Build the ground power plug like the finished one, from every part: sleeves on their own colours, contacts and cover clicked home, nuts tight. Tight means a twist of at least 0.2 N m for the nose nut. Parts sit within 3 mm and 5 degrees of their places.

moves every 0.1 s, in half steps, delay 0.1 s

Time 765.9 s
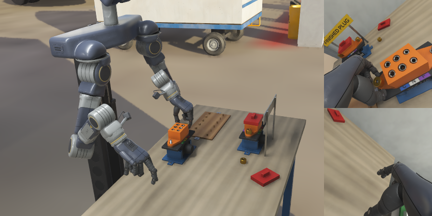C524 R469665491500600500589500454095t515492624i523602626m506602626r490540566l479539559e407664544 L513676603500600500409500541019t515477624i516430626m507457574r490459566l478461560e498663682

L498500501500428500500i499499500e375536408
L495500498502432499500i499498500
L494500501502454499500
L496500505502480499500
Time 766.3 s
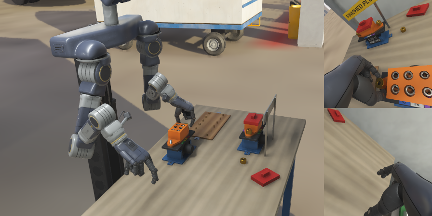C524 R469665491500600500589500454095t515492624i523602626m506602626r490540566l479539559e407664544 L513676602499600500400499492019t515477624i515430626m507457574r490459566l478461560e472670664

Li500499500
hold
L499500503
hold
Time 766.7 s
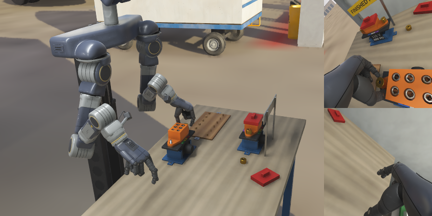C524 R469665491500600500589500454095t515492624i523602626m506602626r490540566l479539559e407664544 L513676603500600500401500487020t515477624i515429626m507457574r490459566l478461560e465670660

Lt500496501i500506500
L498500501
Lt500495500i500506500
Lt500494500i500504500
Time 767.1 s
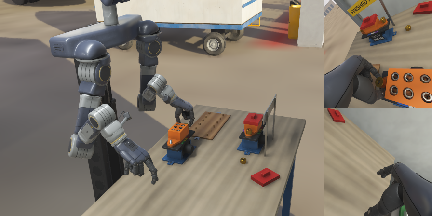C524 R469665491500600500589500454095t515492624i523602626m506602626r490540566l479539559e407664544 L513676603500600500401500488015t515475625i515433626m507457574r490459566l478461560e465670660

Lt500494500i500501500
Lt501497499i501505499
Lt502484495i503519494m500500498r500500498l501499498
Lt503473489i505531487m500500497r500500497
L499500503500508500500t504467485i507535483m500500497r500500497l501500497
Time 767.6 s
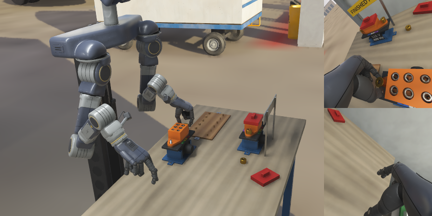C524 R469665491500600500589500454095t515492624i523602626m506602626r490540566l479539559e407664544 L513676603500600500401500487010t515471625i515435626m507457574r490459565l479461559e465670660

L498500501500530500500m500500497r500500497l501500497
L500498500497550499500t503467485i506535483m500500497r500500497e633496572
L500498500498558501500t502467486m500500497r500500497l500500498
L498498501500558500500m500500497r500500497l500500498
